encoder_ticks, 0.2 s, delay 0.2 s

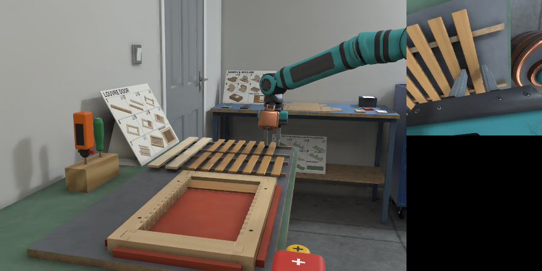R joints 46 7 103 0 70 -125, 514 -463 58, 0 0 -100, -98 19 0, 33. Camera 662 1038 387, 8 -98 -20, -100 -8 0
2568,2124,3219,2049,2850,629,33

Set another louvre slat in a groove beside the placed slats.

2567,2128,3234,2050,2831,629,33
